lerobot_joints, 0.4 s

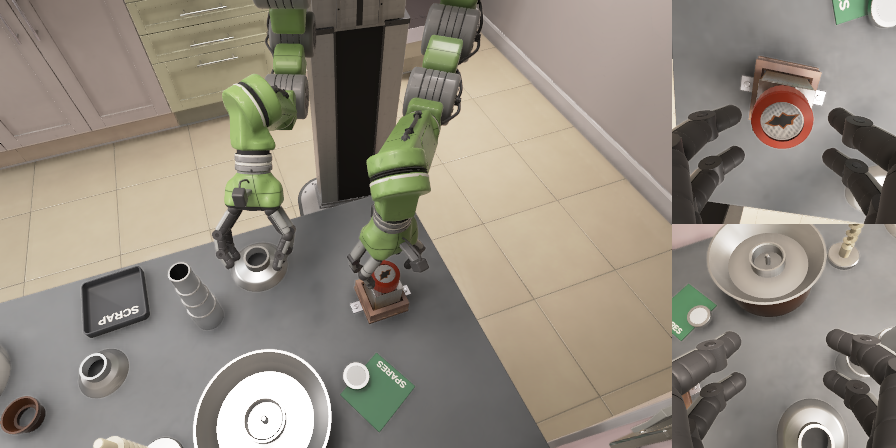R joints 15 -21 82 72 37 -113 127, 581 -330 208, 62 -16 -77, -25 -97 0, 64, tips 18 -40 147, 18 40 146, -18 40 146, -18 -40 146. L joints -30 58 9 46 63 -151 -160, 606 -105 145, 0 0 -100, 31 -95 0, 65, tips 18 41 146, 18 -40 147, -18 -40 147, -18 41 147. Torso joints 623. Base. Camera 964 -254 828, -56 9 -82, 19 98 -2
{"right_j1.pos": 14.8, "right_j2.pos": -20.9, "right_j3.pos": 82.0, "right_j4.pos": 71.5, "right_j5.pos": 37.1, "right_j6.pos": -113.1, "right_j7.pos": 126.8, "right_grip.pos": 51, "right_thumb_x.pos": 18.4, "right_thumb_y.pos": -40.0, "right_thumb_z.pos": 146.7, "right_index_x.pos": 18.4, "right_index_y.pos": 40.1, "right_index_z.pos": 146.4, "right_middle_x.pos": -18.4, "right_middle_y.pos": 40.1, "right_middle_z.pos": 146.4, "right_ring_x.pos": -18.4, "right_ring_y.pos": -40.1, "right_ring_z.pos": 146.4, "left_j1.pos": -29.9, "left_j2.pos": 57.9, "left_j3.pos": 9.4, "left_j4.pos": 46.5, "left_j5.pos": 62.5, "left_j6.pos": -151.0, "left_j7.pos": -159.5, "left_grip.pos": 52, "left_thumb_x.pos": 18.4, "left_thumb_y.pos": 40.8, "left_thumb_z.pos": 146.4, "left_index_x.pos": 18.4, "left_index_y.pos": -40.4, "left_index_z.pos": 146.8, "left_middle_x.pos": -18.4, "left_middle_y.pos": -40.4, "left_middle_z.pos": 146.8, "left_ring_x.pos": -18.4, "left_ring_y.pos": 40.7, "left_ring_z.pos": 146.8, "t1.pos": 622.8, "forward.pos": 0.0, "left.pos": 0.0, "turn_left.pos": 0.0}

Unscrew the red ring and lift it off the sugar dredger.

{"right_j1.pos": 14.8, "right_j2.pos": -20.9, "right_j3.pos": 82.0, "right_j4.pos": 71.6, "right_j5.pos": 37.1, "right_j6.pos": -113.1, "right_j7.pos": 126.8, "right_grip.pos": 51, "right_thumb_x.pos": 18.4, "right_thumb_y.pos": -40.3, "right_thumb_z.pos": 146.8, "right_index_x.pos": 18.4, "right_index_y.pos": 39.5, "right_index_z.pos": 146.8, "right_middle_x.pos": -18.4, "right_middle_y.pos": 39.5, "right_middle_z.pos": 146.8, "right_ring_x.pos": -18.4, "right_ring_y.pos": -39.5, "right_ring_z.pos": 146.8, "left_j1.pos": -29.4, "left_j2.pos": 56.7, "left_j3.pos": 5.2, "left_j4.pos": 48.7, "left_j5.pos": 56.7, "left_j6.pos": -143.2, "left_j7.pos": -164.7, "left_grip.pos": 52, "left_thumb_x.pos": 18.4, "left_thumb_y.pos": 41.6, "left_thumb_z.pos": 146.6, "left_index_x.pos": 18.4, "left_index_y.pos": -40.2, "left_index_z.pos": 146.7, "left_middle_x.pos": -18.4, "left_middle_y.pos": -40.2, "left_middle_z.pos": 146.7, "left_ring_x.pos": -18.4, "left_ring_y.pos": 41.0, "left_ring_z.pos": 146.8, "t1.pos": 622.8, "forward.pos": 0.0, "left.pos": -0.1, "turn_left.pos": 0.0}
